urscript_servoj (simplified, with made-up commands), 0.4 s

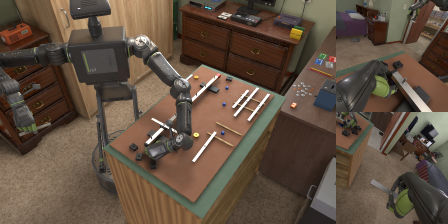R joints 90 88 -87 126 82 -57 16, 403 -312 1011, 0 0 -100, 91 42 0, 3, tips 17 33 106, 18 58 108, 6 45 63, -10 43 55, -22 42 51. L joints 62 36 -66 48 123 -92 -43, 472 211 884, -67 -28 -69, -43 90 4, 6, tips 15 -33 124, 15 -64 126, 6 -43 74, -10 -40 66, -22 -39 59. Torso joints 436. Base. Camera 1304 230 1926, -71 7 -70, 12 99 -3
right: servoj([1.5725, 1.5338, -1.5221, 2.2048, 1.4322, -0.9861, 0.2817])
right: rq_move(246)
right: set_thumb([0.017, 0.033, 0.106])
right: set_index([0.018, 0.058, 0.108])
right: set_middle([0.006, 0.045, 0.063])
right: set_ring([-0.010, 0.043, 0.055])
right: set_little([-0.022, 0.042, 0.051])
left: servoj([1.0766, 0.6366, -1.1586, 0.8442, 2.1397, -1.6102, -0.7446])
left: rq_move(240)
left: set_thumb([0.015, -0.033, 0.124])
left: set_index([0.015, -0.064, 0.126])
left: set_middle([0.006, -0.043, 0.074])
left: set_ring([-0.010, -0.040, 0.066])
left: set_little([-0.022, -0.039, 0.059])
set_torso([0.436])
set_base([0.000, 0.000, 0.0000])

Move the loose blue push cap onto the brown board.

right: servoj([1.5729, 1.5339, -1.5216, 2.2054, 1.4321, -0.9870, 0.2824])
right: rq_move(255)
right: set_thumb([0.016, 0.036, 0.104])
right: set_index([0.019, 0.052, 0.104])
left: servoj([1.0747, 0.6382, -1.1599, 0.8463, 2.1376, -1.6102, -0.7447])
left: rq_move(255)
left: set_thumb([0.015, -0.040, 0.123])
left: set_index([0.016, -0.052, 0.123])
left: set_middle([0.006, -0.043, 0.071])
left: set_ring([-0.010, -0.040, 0.063])
left: set_little([-0.021, -0.039, 0.057])
set_base([0.000, 0.000, 0.0003])
